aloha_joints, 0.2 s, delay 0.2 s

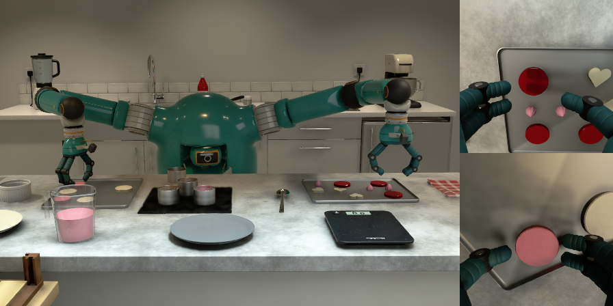R joints 135 112 -100 124 105 -88 63, 387 -381 19, 1 0 -100, 91 -42 1, 54, tips 0 -36 133, 12 35 134, -12 35 135. L joints 132 95 -102 64 -73 95 -96, 517 566 73, 1 0 -100, -2 -100 0, 54, tips 0 36 133, 12 -35 134, -12 -35 134. Torso joints 375. Base. Camera 2003 127 448, -98 -2 -21, -2 100 -1
[2.296, 1.657, -1.779, 1.114, -1.279, 1.664, -1.684, 0.43, 0.000, 0.036, 0.133, 0.012, -0.035, 0.134, -0.012, -0.035, 0.134, 2.351, 1.960, -1.747, 2.171, 1.840, -1.534, 1.099, 0.43, 0.000, -0.036, 0.133, 0.012, 0.035, 0.134, -0.012, 0.035, 0.135, 0.375, 0.000, 0.000, 0.000]

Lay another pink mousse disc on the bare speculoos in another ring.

[2.296, 1.656, -1.779, 1.113, -1.279, 1.664, -1.684, 0.43, 0.000, 0.036, 0.134, 0.012, -0.035, 0.134, -0.012, -0.035, 0.134, 2.321, 1.960, -1.762, 2.181, 1.816, -1.494, 1.098, 0.43, 0.000, -0.036, 0.133, 0.012, 0.034, 0.134, -0.012, 0.034, 0.134, 0.375, 0.000, 0.000, 0.000]
